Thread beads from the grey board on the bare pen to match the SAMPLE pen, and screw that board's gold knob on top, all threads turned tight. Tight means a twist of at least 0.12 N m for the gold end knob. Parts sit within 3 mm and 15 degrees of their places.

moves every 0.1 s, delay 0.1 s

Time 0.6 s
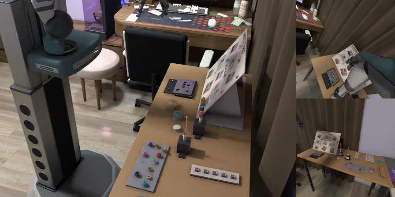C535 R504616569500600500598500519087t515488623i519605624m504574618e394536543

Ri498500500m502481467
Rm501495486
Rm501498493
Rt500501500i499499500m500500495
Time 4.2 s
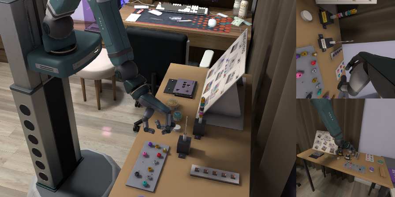C535 R508673439495576435599497490010t517529606i518565608m506544574e449554507

R484535480494501503500
R491531489
R496525496
R498521499499500500500
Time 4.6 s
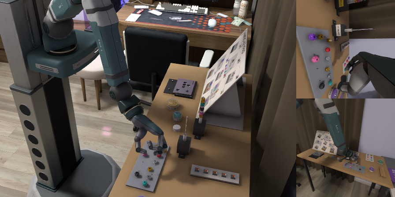C535 R502687432492571430599500489010t517529606i518565608m506544574e454565496

R500514500
hold
hold
hold
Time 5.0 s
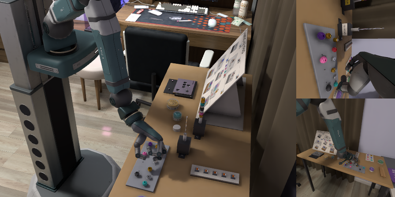C535 R502692432492571430599500489010t517529606i518565608m506544574e456570493

hold
R501505500
R501511499
R502513499
R502512499
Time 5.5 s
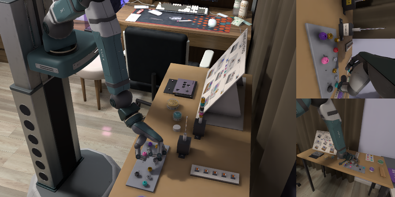C535 R502694431492571430599500489010t517529606i518565608m506544574e457572493

R502511499500500500500
R501512500
R500513500
R500512500
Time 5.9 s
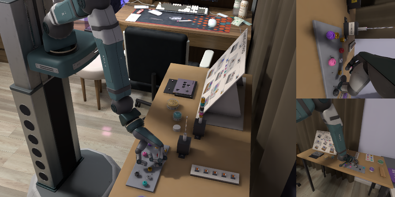C535 R503699431492571430599500489010t517529606i518565608m506544574e459576491

R500506500
R500502501
hold
hold
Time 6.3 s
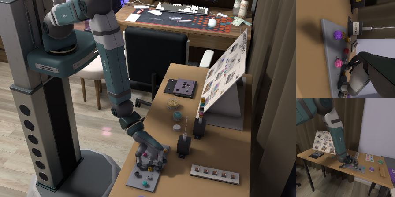C535 R503703431492571430599500489010t517529606i518565608m506544574e460579489

Rt500505500i500495500
hold
hold
Ri501495500
Ri500495500
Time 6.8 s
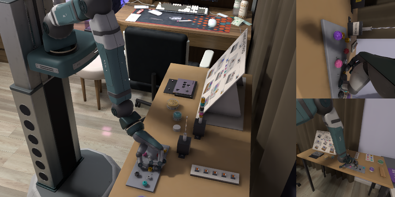C535 R503703431492571430599500489004t517534606i518561608m506544574e460579489

Rt500501500
Rt500498499i500499499
Rt501501498i501498498m500500498
Rt501503498i501496497m500500497
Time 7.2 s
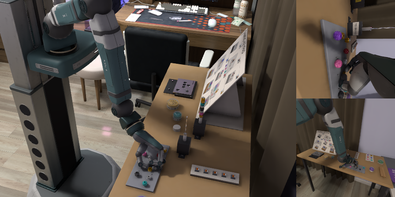C535 R503703431492571430599500489003t517533606i518559608m506544574e460579489

Ri501495498m500500497
Rm500500497
Rm500500497
Rm500500497
R500499500m500500497
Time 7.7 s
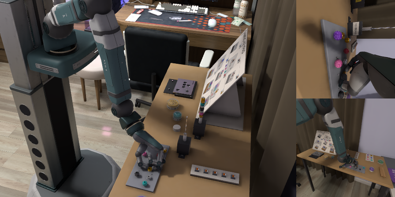C535 R503703431492571430599500489003t518533606i518559608m506544570e460579489

R500493500
R501484500i501496498m500500497
R503471502500499500500t499501499i500498499m500500497
R506462505500498500500m500501499
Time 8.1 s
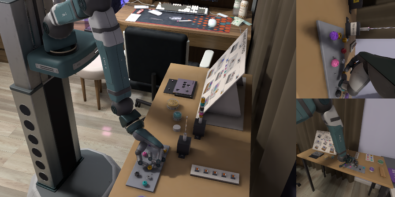C535 R503699431493571430599500489003t518533606i519558608m506544567e459576491

R511458509500497500500m500500501
R516457513500496500500m500500502
R520459516500495500500
R524462520500494500500
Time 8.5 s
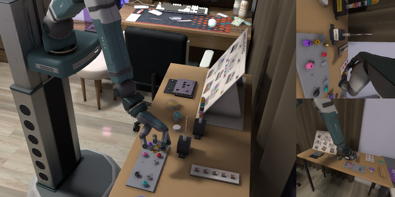C535 R508682435496571429600500494003t518533606i518559608m506544566e454563500

R527466522500493500500
R529469524500493500500
R532472526500492500500
R533476527500492500500
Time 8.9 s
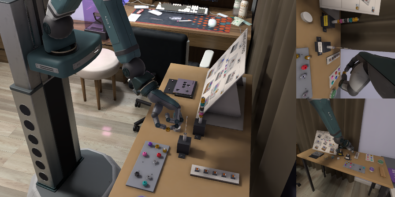C535 R517668443501571429600500502003t518533606i518559608m506544567e451554511

R532484527501492500500
R528493524501493500500
R518504515
R508512507
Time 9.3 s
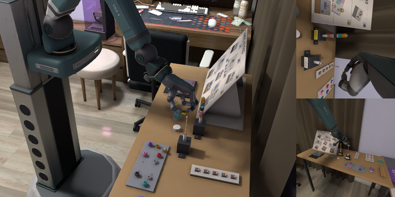C535 R532659456510571430599500515003t518533606i518559608m506544567e453551517

R502510502
hold
hold
hold
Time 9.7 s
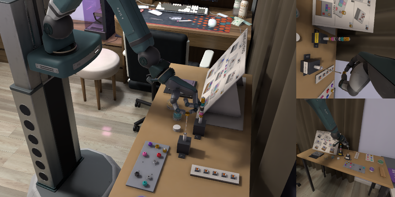C535 R534662457511571431599500516003t518533606i518559608m506544567e455553517

R501503500
R501506499499500500500
R500507499
R500508500500500500500
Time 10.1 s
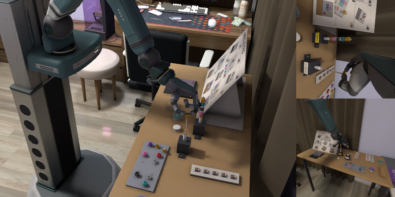C535 R535664457512571430599500516003t518533606i518559608m506544567e456554516

R500513500
R500518500
R500522500
R500522500
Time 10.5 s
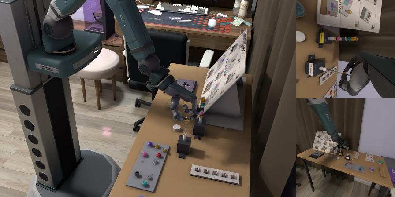C535 R535670457511571430599500516003t518533606i518559608m506544567e459557514

R500523500
R500523500
R500520501
R500516501
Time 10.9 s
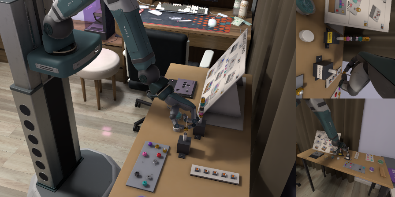C535 R535681457511571430599500516003t518533606i518559608m506544567e464563511

R500509500
hold
R500500500
hold
